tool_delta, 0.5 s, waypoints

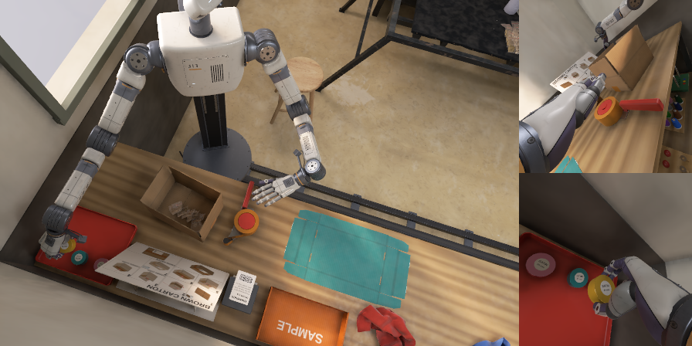R -662 1311 221, -8 98 20, -55 13 -83, 52, tips 15 13 124, 24 80 125, 6 80 125, -10 41 57, -22 41 51. L 131 1323 449, -39 91 -17, 82 42 37, 30, tips 56 -104 74, 27 -144 97, 5 -153 102, -18 -145 97, -40 -123 85. Base. Camera 2241, 6 92 38, 100 -6 0

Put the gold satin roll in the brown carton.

R582418395482491512485t501514498i498492499m500494499r500501499l500501499 L501500500500500500501t500500500i500501501m500499500r500500500l500501501 B500500500
